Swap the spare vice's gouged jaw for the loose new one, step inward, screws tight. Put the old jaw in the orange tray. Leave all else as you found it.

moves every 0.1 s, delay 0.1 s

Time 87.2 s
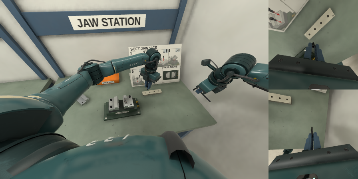C547 R586591331510593536586474545005e625541249 L525610360500600499575500434012e458560328 E520546

L515520517501487500500
L509517510501493500500
L503513505
L500509502
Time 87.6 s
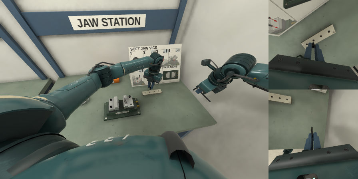C547 R586591331510593536586474545005e625541249 L530617365500600500583500445012e465561326 E520546

hold
hold
hold
L500500500
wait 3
L500501500
L500502499
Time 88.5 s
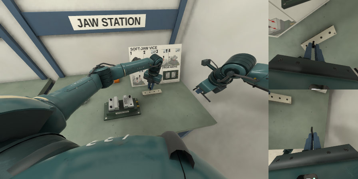C547 R586591331510593536586474545005e625541249 L530619365500600500583500445012e466562326 E520546

L500504499
L500505499
L500505499
L501505499
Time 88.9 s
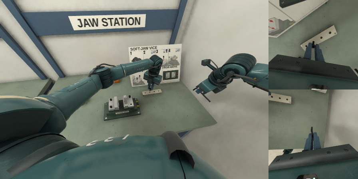C547 R586591331510593536586474545005e625541249 L530620364500600500583500445012e466563326 E520546

L501505499
L500505500
L500504500
L500505500
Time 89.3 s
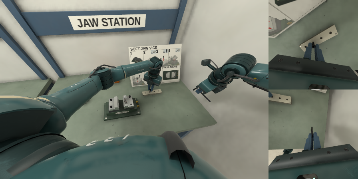C547 R586591331510593536586474545005e625541249 L530622364500600500583500445012e466564325 E520546

L500505500
L500505500
L500505500
L500505500
